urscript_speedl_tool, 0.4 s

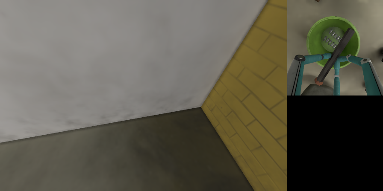R -1676 1255 1390, 0 100 2, -29 -2 96, 13, tips 0 -18 199, 4 9 196, -5 9 196. Base. Camera 1567, 1 75 66, 100 -1 0

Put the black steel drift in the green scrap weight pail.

speedl(in_tool([-0.003, -0.009, 0.010, 0.02, -0.01, 0.00]), a=5)
rq_move(255)
set_thumb([0.000, 0.000, 0.000])
set_index([0.000, 0.000, 0.000])
set_middle([0.000, 0.000, 0.000])
set_base([0.000, 0.000, 0.000])
